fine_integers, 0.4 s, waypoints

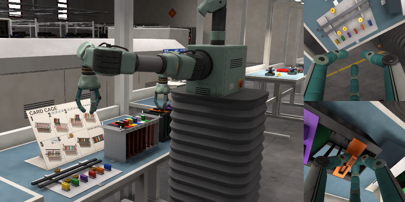R 475 -265 197, 0 1 -100, 0 100 1, 6, tips 0 -17 145, 4 6 143, -5 6 142. L 409 409 315, 0 0 -100, 1 -100 0, 34, tips 0 25 147, 21 -12 147, -22 -12 147. Base. Camera -562 1376 627, 55 -81 -20, -83 -56 2
47456,-26491,19748,71,31390,145,577,0,-1746,14478,433,582,14348,-528,595,14240,40868,40871,31479,31414,79,-15,3357,0,2519,14662,2106,-1213,14668,-2173,-1209,14669,0,0,0

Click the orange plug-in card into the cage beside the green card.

47429,-26588,23627,71,31383,154,4783,0,2089,11344,-3356,-1934,9357,3156,-1824,9648,40855,40892,31478,31417,79,-11,3374,0,2525,14661,2130,-1234,14678,-2201,-1222,14680,9,32,5
